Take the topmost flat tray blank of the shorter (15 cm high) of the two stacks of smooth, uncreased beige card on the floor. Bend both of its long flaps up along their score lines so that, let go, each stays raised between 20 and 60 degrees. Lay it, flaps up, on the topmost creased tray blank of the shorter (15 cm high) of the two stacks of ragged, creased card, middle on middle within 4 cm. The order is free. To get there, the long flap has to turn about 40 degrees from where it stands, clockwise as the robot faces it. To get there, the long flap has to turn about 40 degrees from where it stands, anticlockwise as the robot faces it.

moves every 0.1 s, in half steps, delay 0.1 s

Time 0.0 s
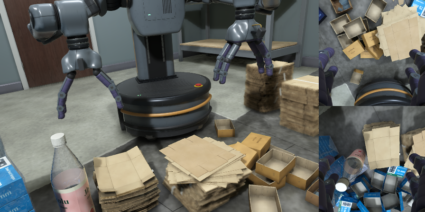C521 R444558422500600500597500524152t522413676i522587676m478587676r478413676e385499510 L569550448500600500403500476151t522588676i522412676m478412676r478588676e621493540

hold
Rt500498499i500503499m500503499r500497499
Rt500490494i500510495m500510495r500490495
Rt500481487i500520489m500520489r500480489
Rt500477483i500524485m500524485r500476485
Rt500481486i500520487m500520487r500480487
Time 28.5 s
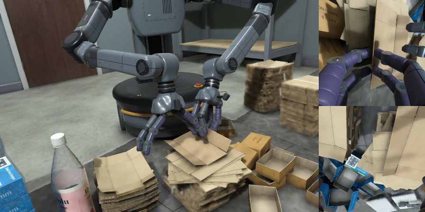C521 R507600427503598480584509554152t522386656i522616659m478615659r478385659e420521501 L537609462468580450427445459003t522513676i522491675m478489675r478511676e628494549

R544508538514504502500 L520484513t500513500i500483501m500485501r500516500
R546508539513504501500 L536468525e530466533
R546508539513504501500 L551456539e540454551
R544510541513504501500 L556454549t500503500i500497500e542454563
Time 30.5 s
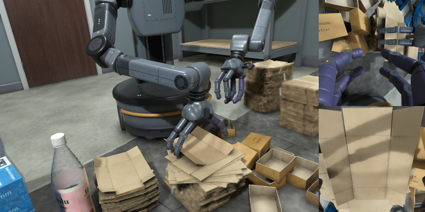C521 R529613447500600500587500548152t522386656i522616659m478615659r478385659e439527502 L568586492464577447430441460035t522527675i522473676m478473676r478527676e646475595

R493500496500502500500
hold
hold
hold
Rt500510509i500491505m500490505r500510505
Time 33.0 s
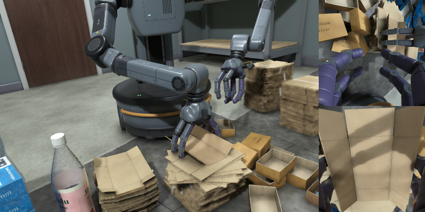C521 R528614447500600500588500548152t522409673i522587675m478587675r478412675e439527502 L568586492465577447430441460035t522527675i522473676m478473676r478527676e646475595

hold
hold
hold
Rt500508505i500491503m500490503r500511503
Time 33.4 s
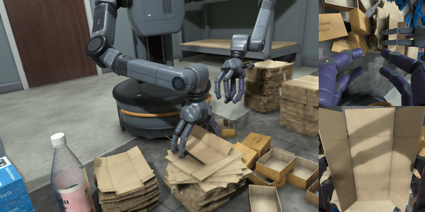C521 R528614446500600500588500548152t522409673i522587676m478586676r478413675e439527502 L568586492464577447430441460035t522527675i522473676m478473676r478527676e646475595

hold
Rt500507503i500492502m500492502
hold
Rr500503500
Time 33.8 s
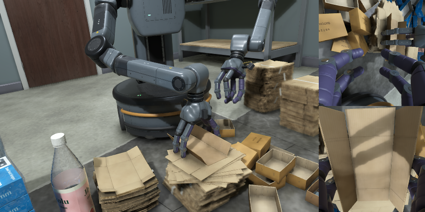C521 R528614447500600500588500548141t522418678i522578678m478577678r478422678e439527502 L568586492464577447430441460035t522527675i522473676m478473676r478527676e646475595

Rt500501500i500499500m500498500r500503500
Rt500502500i500498500m500498500r500503500
R497500500t500503500i500497500m500497500r500504500
R497498500t500503500i500497500m500496500r500504500
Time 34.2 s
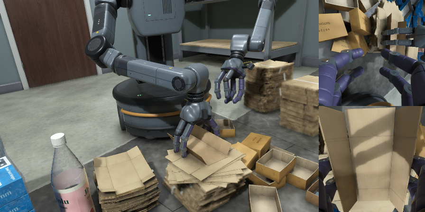C521 R528614447500600500588500548137t522420677i522576678m478575678r478425678e439527502 L568586492464577447430441460035t522527675i522473676m478473676r478527676e646475595

R500498500t500503500i500497500m500496500r500504500
Rt500503500i500497500m500496500r500503500
R500496500i500497500r500503500
Rt500503500i500497500m500497500r500503500
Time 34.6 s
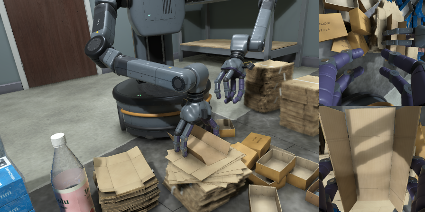C521 R528613447500600500588500548129t522424678i522572678m478571678r478429678e439527502 L568586492464577447430441460035t522527675i522473676m478473676r478527676e646475595

R500496500i500497500m500497500r500503500
Rt500503499i500497499m500497499r500503499
Rt500503499i500497499m500496499r500504499
Rt500503499i500496499m500496499r500504499
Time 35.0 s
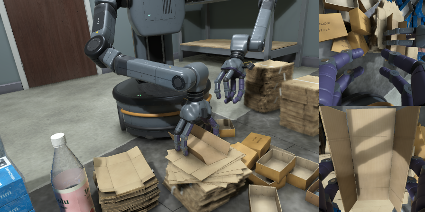C521 R528613447500600500588500548121t522428677i522568677m478567677r478433677e439527502 L568586492464577447430441460035t522527675i522473676m478473676r478527676e646475595

R500498500t500504500i500495500m500496500r500504500
Rt500505500i500495500m500495500r500505500
Rt500505500i500495500m500495500r500505500
Rt500505500i500496500m500495500r500505500
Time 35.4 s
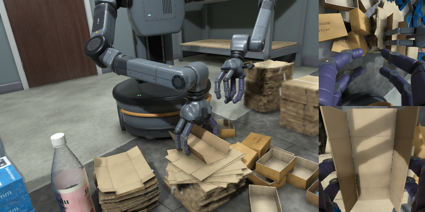C521 R528612447500600500588500548111t522433677i522563677m478562677r478439677e439527501 L568586492464577447430441460035t522527675i522473676m478473676r478527676e646475595

Rt500505500i500495500m500495500r500505500
Rt500505500i500495500m500495500r500505500
Rt500504500i500495500m500495500r500504500
Rt500504499i500495499m500494499r500505499
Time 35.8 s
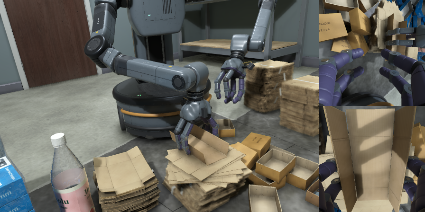C521 R528612447500600500588500548100t522439676i522558677m478558677r478443677e439527501 L568586492464577447430441460035t522527675i522473676m478473676r478527676e646475595

Rt500504499i500495499m500494499r500506499
Rt500504500i500495500m500494500r500507500
Ri500496500
Rm500496500
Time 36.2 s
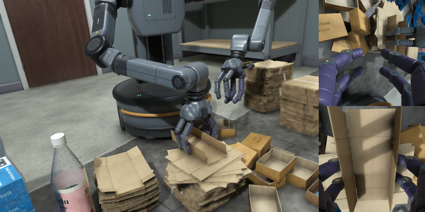C521 R528612447500600500588500548091t522443676i522553677m478553676r478446676e439527502 L568586492464577447430441460035t522527675i522473676m478473676r478527676e646475595

Rt500501500
Rt500502500i500502500m500502500r500498500
Rm500503500
Rt500501500i500503500m500504500
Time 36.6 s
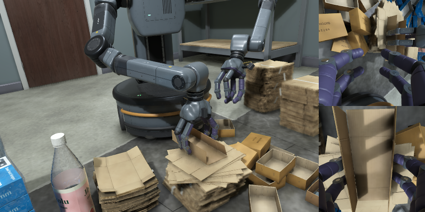C521 R528612447500600500588500548091t522445676i522554676m478554676r478445676e439527502 L568586492464577447430441460035t522527675i522473676m478473676r478527676e646475595

Ri500501499
Rm500500499
Rm500499500
hold
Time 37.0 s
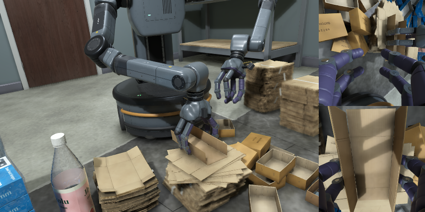C521 R528612447500600500588500548092t522445676i522556676m478556676r478444676e439527502 L568586492464577447430441460035t522527675i522473676m478473676r478527676e646475595

R500498500i500499500
R499492499i500498500m500498500
R499484499
R500476500
R500470500m500498500r500501500
